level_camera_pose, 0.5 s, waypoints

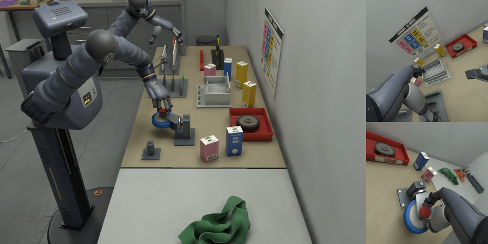R -106 686 1134, 0 100 0, 63 0 -77, 24, tips 7 27 123, 24 65 125, 6 67 125, -10 43 56, -22 42 51. L -93 497 1375, 0 100 -1, -99 0 -16, 96, tips 15 19 119, 21 -113 120, 4 -113 122, -13 -113 118, -28 -110 98. Base. Camera 801, -2 55 84, 100 3 0
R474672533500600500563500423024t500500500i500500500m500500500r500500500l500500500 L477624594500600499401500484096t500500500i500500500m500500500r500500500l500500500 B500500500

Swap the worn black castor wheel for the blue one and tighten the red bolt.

R473672533500600500552500415010t515527491i497488496m500487494r500499500 Lt500500501m500501500
